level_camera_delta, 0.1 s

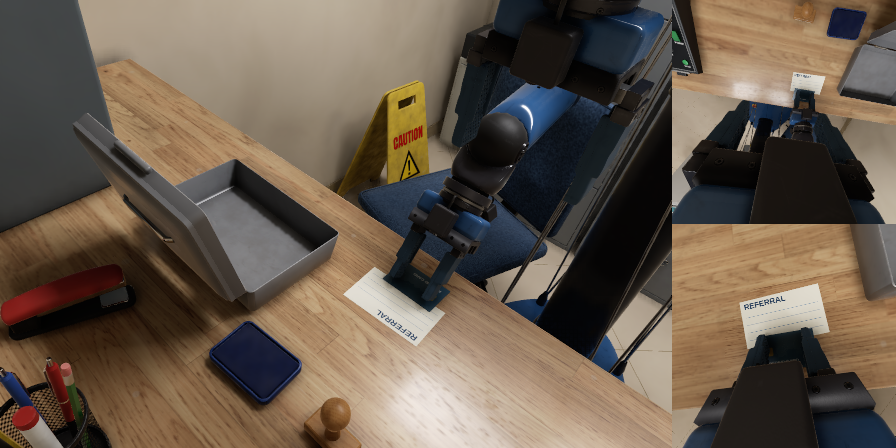R 152 514 453, -41 80 -43, -73 0 68, 48. L 170 214 332, 0 100 0, -73 0 69, 94. Camera 533, 5 67 74, 100 -7 0

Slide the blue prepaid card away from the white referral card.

R505504506501500499500 L500500500
